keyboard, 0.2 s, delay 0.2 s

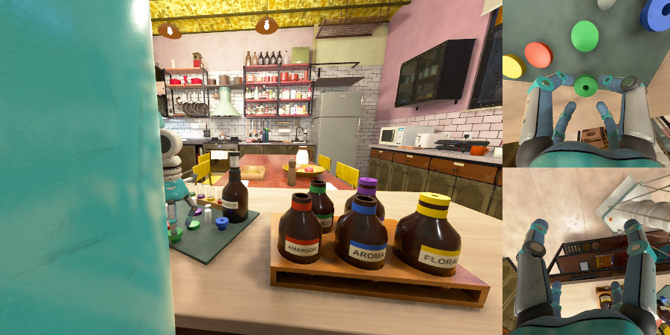R 350 -9 -229, 0 100 0, -51 0 86, 126, tips 0 -73 123, 72 0 123, 0 72 123, -72 0 123. L -204 237 404, 1 100 0, 92 0 40, 51, tips 0 32 123, 32 0 123, 0 -32 123, -32 0 123. Base. Head 59 12. Camera 295, 0 20 98, 100 0 0

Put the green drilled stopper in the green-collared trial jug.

L> f4
